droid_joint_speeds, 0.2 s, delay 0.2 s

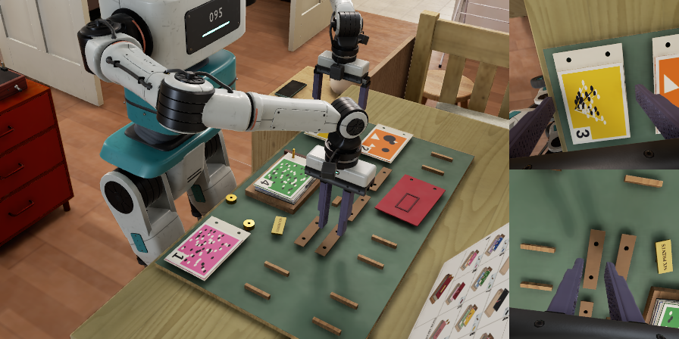R joints 94 24 -107 78 -83 76 -37, 531 -129 66, -1 0 -100, -100 1 1, 32. L joints 86 76 -99 129 -99 80 -36, 331 309 59, 0 0 -100, 100 -1 0, 119. Torso joints 377. Base. Camera 863 -970 844, -43 69 -58, 84 54 1

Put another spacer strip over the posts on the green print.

[0.00, 0.00, 0.00, 0.00, 0.00, 0.00, 0.00, 0.75, 0.00, 0.00, 0.00, 0.00, 0.00, 0.00, 0.00, 0.07, 0.000, 0.000, 0.000, 0.00]
